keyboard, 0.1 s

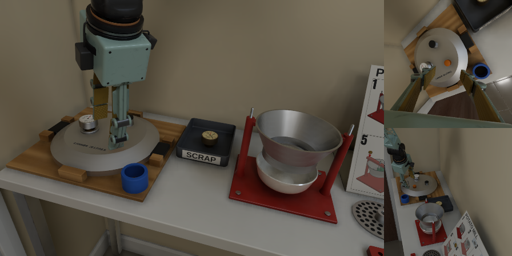R -172 318 528, -21 95 25, 55 32 -77, 85. Camera 425, 3 51 86, 100 -6 0

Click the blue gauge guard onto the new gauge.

> d8 f2 s8 i3 q7 l1
